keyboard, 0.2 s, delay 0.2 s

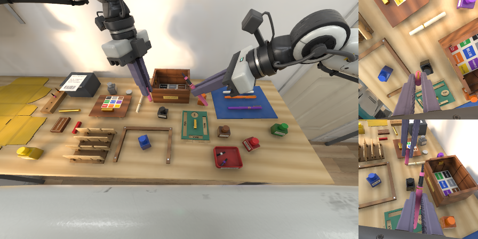R 59 271 301, -64 71 30, 43 0 90, 12. L -117 298 328, 13 98 -13, 43 6 90, 13. Base. Head 0 56. Camera 453, 0 83 56, 100 0 0

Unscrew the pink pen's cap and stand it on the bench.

R> x12 L> a4 f34 s1 i1 e2 j1 x13
